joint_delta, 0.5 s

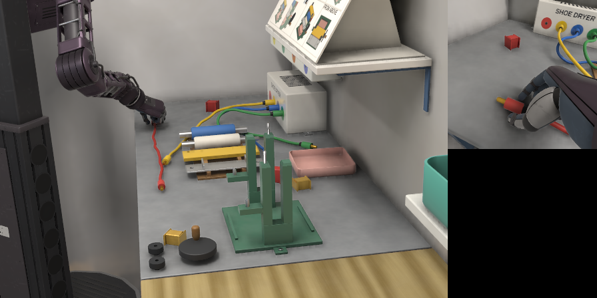R joints -47 29 -6 123 -26 -39 106, 260 -237 835, 40 35 -85, 65 -76 0, 14, tips 13 20 104, 13 58 105, 5 36 62, -8 33 56, -18 33 50. Torso joints 782. Base. Camera -1305 -1494 1447, 79 51 -34, 53 -85 -5

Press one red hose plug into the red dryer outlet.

R504497499489498506501494t500505500i500497500m500500499r500500500l501500499 B500500500
